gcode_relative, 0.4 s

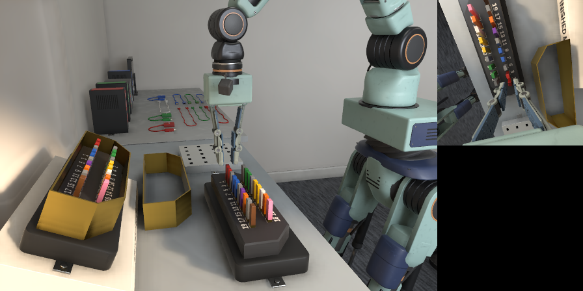R 502 91 129, 0 0 -100, 100 -1 0, 20. Base. Camera 675 810 394, -20 -93 -31, -98 21 -1

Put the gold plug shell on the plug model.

G91 G1 X46.3 Y-43.6 Z37.2 A0.0 B0.0 C0.0 S27.9
